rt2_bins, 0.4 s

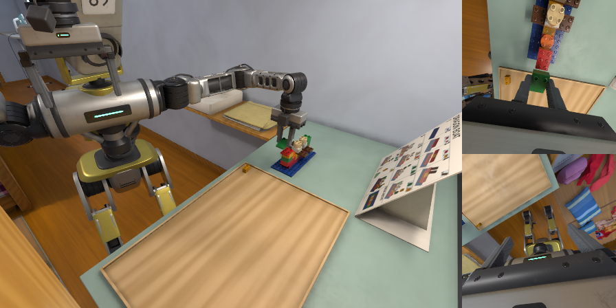R 271 -44 409, 0 0 -100, 0 -100 0, 110. L 315 512 148, 0 -1 -100, 97 25 0, 30. Base. Camera 793 -50 563, -69 47 -56, 56 83 1

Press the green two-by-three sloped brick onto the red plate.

0 128 128 128 128 128 128 0 125 153 130 128 128 128 254 128 128 128
